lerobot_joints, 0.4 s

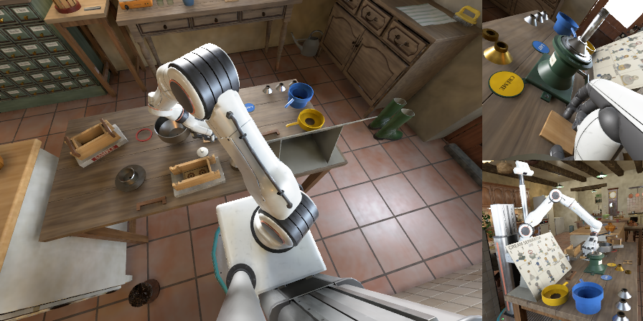R joints -30 39 96 -55 86 120, 560 151 6, 0 0 -100, -14 -99 0, 34, tips 21 28 161, 22 105 163, 9 62 106, -14 57 94, -30 55 85. Torso joints 451. Base. Camera 4 140 739, 46 -13 -88, -27 -96 0
{"j1.pos": -30.0, "j2.pos": 39.4, "j3.pos": 95.5, "j4.pos": -55.0, "j5.pos": 86.1, "j6.pos": 119.6, "grip.pos": 25, "thumb_x.pos": 21.2, "thumb_y.pos": 28.0, "thumb_z.pos": 161.4, "index_x.pos": 22.2, "index_y.pos": 105.4, "index_z.pos": 163.0, "middle_x.pos": 8.9, "middle_y.pos": 61.8, "middle_z.pos": 105.5, "ring_x.pos": -13.9, "ring_y.pos": 56.9, "ring_z.pos": 93.9, "little_x.pos": -30.5, "little_y.pos": 55.5, "little_z.pos": 84.5, "t1.pos": 451.1, "forward.pos": 0.0, "left.pos": 0.0, "turn_left.pos": 0.0}

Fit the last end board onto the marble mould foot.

{"j1.pos": -29.9, "j2.pos": 39.6, "j3.pos": 95.7, "j4.pos": -55.0, "j5.pos": 85.7, "j6.pos": 119.9, "grip.pos": 20, "thumb_x.pos": 23.2, "thumb_y.pos": 33.9, "thumb_z.pos": 154.4, "index_x.pos": 23.0, "index_y.pos": 98.3, "index_z.pos": 155.9, "middle_x.pos": 8.9, "middle_y.pos": 61.8, "middle_z.pos": 105.7, "ring_x.pos": -13.9, "ring_y.pos": 56.9, "ring_z.pos": 94.1, "little_x.pos": -30.3, "little_y.pos": 55.5, "little_z.pos": 84.6, "t1.pos": 450.9, "forward.pos": -0.1, "left.pos": -0.1, "turn_left.pos": 0.0}
